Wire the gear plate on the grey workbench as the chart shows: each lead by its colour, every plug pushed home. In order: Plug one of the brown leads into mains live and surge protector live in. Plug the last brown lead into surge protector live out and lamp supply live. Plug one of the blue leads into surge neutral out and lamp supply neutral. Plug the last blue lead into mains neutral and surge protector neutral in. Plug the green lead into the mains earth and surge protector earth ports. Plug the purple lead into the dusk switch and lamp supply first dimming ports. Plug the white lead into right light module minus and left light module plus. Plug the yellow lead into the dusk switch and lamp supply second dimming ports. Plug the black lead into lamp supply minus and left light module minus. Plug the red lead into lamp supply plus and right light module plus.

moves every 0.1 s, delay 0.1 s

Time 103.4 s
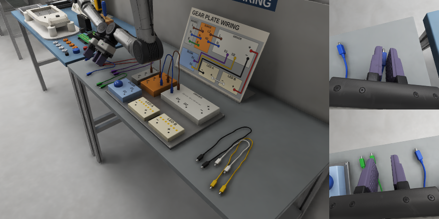C539 R408659544445570454436500577026e478618496 L381669586438564455467530589011e364603664

R490521513496497505500 L503497521495515492500e509492514
R490520512496497505500 L503498519495514493500
R492515509497498504500 L503499515496511494500
R495509505498499502500 L502499509498507497500
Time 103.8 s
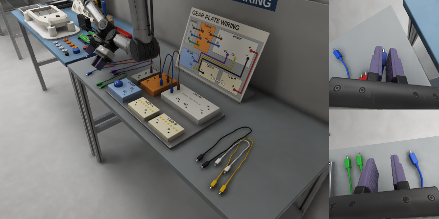C539 R403668549442563448433500574026e473621505 L383668595438569464491539591011e367600670

R498504502 L501500503499503499500
hold
R500500500500500500500
R500500500
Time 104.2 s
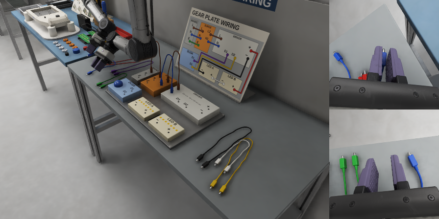C539 R403670550442562447433501574026e472621508 L383668597437570465495541591011e368599671

Re504501502
hold
hold
hold
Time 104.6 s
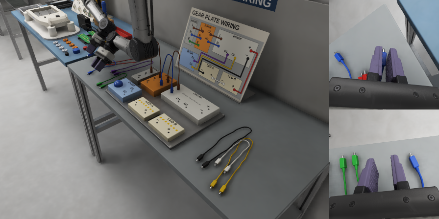C539 R403670550442562446432501574026e473622508 L383668597437570465495541591011e368599671

hold
hold
L499498503500501498500
L498496505501502496500
L497494509501503493500
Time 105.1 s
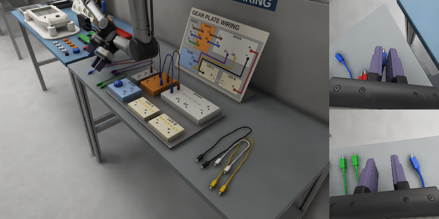C539 R403670550442562446432501574026e473622508 L383668597438571466496541591011e367599671

L496491513501504491500
L494489515502504490500
L494489516502505489500
L494490516501505489500
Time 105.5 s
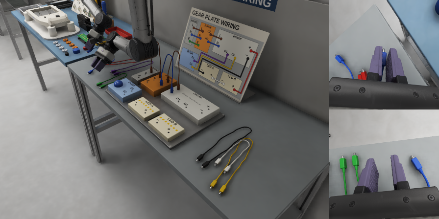C539 R403670550442561447432501574026e473622508 L381664602446579471506539592011e362593676

L494490516501505489500
L495490515501505489500
L495490514501504490500
L496493511501503493500
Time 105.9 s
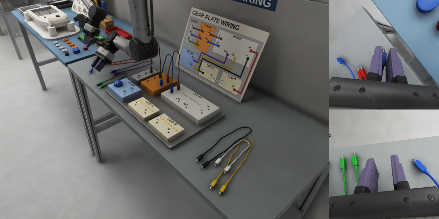C539 R403670550442561447432501574026e473622508 L378660609458588476520535592011e355584680

L497496507500502496500
L499498503500501498500
hold
hold
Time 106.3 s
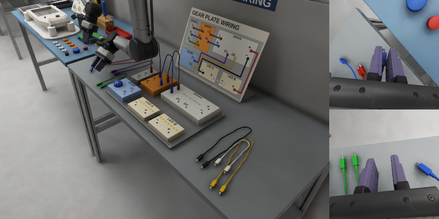C539 R403670550442561446432501574026e473622508 L377658613464591478525532591011e351579682

hold
hold
hold
hold
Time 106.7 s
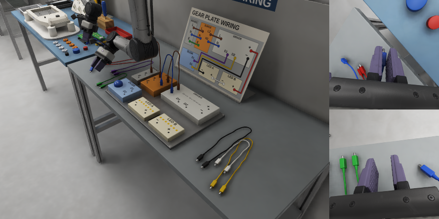C539 R403670550442561446432501574026e473622508 L377657613464591478526532591011e351579682

hold
hold
hold
hold
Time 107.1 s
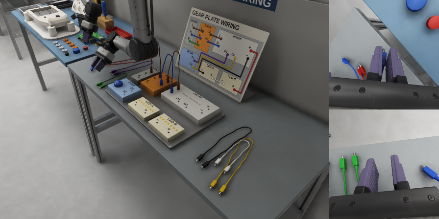C539 R403670550442561446432501574026e473622508 L377657613464591478525532591011e351579682

hold
hold
hold
hold
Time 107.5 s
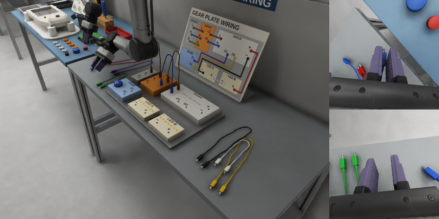C539 R403670550442561446432501574026e473622508 L377657613464591478525532591011e351579682

hold
hold
hold
hold
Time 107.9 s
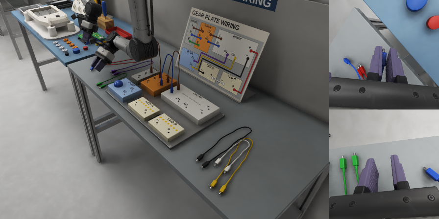C539 R403670550442561446432501574026e473622508 L377657613464591478525532591011e351579682

hold
R498499504501498500504
R496498509503496499500
R492497516504493497500
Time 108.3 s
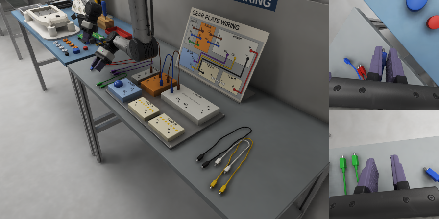C539 R402669550443562446432500573026e472622509 L377658613464591478525532591011e351579682

R488496521505490495500
R486497526507488494500
R486499527507487494500
R487501525507488495500
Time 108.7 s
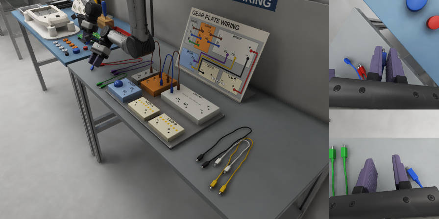C539 R397668559455570444422499563030e467623521 L377657613464591478525532591011e351579682

R488504521506490496500
R492507514504492497500
R495509509503494498500
R497510504502496499500
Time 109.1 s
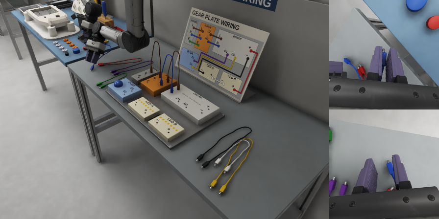C539 R392670568468577444413500549030e461622534 L377657613464591478525532591011e351579682

R498511501501498500500
R499511500500498500500
R499510500500498500500
R499507500
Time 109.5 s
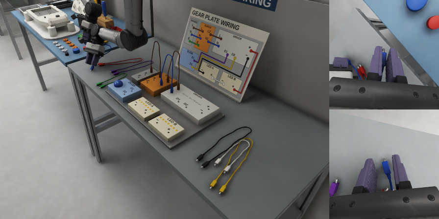C539 R391675569472578444411500545030e459622537 L377658613464591478525532591011e351579682

R500504499
R500502499
hold
hold
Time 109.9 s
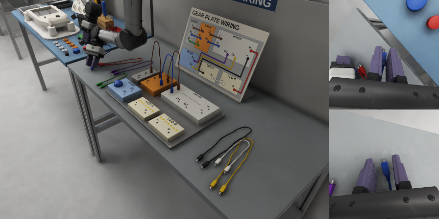C539 R391677569472578444410500544030e459622537 L377657613464591478525532591011e351579682

R500500500500499500470
hold
R500500501500500500500
hold
hold
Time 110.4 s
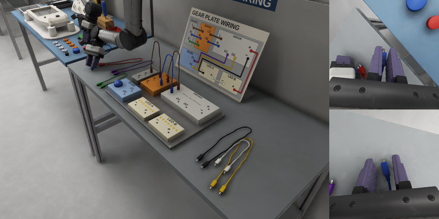C539 R391677569473578444410500543030e458622538 L377657613464591478525532591011e351579682

hold
hold
hold
hold
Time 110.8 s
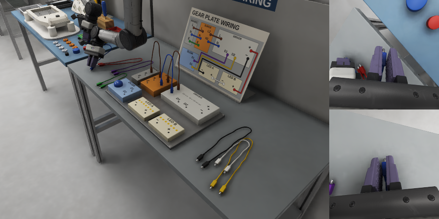C539 R391677569473578444410500544011e458622538 L377657613464591478525532591011e351579682

hold
R500495500 L501498499501499497500
R500489500502500499500 L501496498503498492500
R501483503506499497500 L502492496506496486500
R503480505510497495500 L503490495507493481500
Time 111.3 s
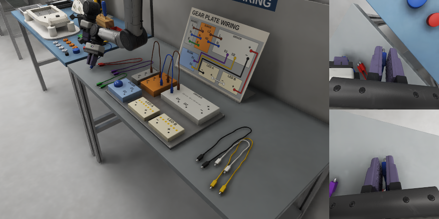C539 R391674570474580446410500543011e459622537 L378656612472594481526527593011e349578682

R506480507516496492500e513500503 L505489493507491478500
R509481506521495490500 L508490490507490477500
R516482499523494490500 L514494482506490476500
R523483491524494491500 L520499474505490475500e491519479
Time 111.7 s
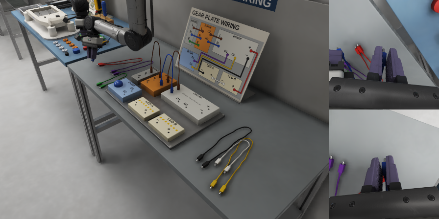C539 R394666572485592464408500538011e464622537 L380652609502599489520511597011e340574678

R529485484524494491500 L527502467503490476500
R533486479524494491500 L531503463501490479500
R534488477525494492500e542494482 L530503462501492484500
R535489477525494493500e542492480 L529502464501495490500
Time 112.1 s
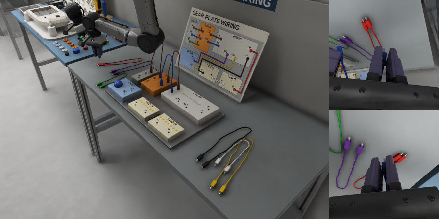C539 R406659566500600500404500529011e479622531 L391652596537593497506501600011e338585667

R534490480524495493500e535491469 L527501468500498495500
R529491483521495494500e527491459 L522500472
R521494487516496496500e518492460 L515500479
R514496491511498497500e510494468 L510500487
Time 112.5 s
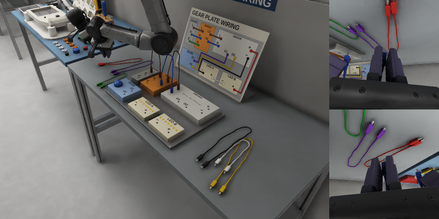C539 R421653556508592538402500520011e495618518 L403653580546589499502500600011e342599653

R506498496e504496483 L505500495
Re501499495
R500500501500500500500
hold
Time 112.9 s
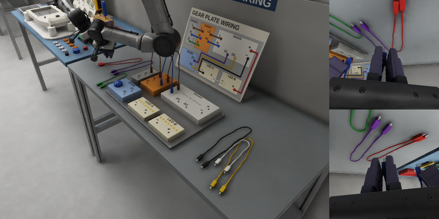C539 R424653555509589545402500519011e498616509 L405653578546589499502500600011e344602649

hold
B500499500
B500492500
B500478500
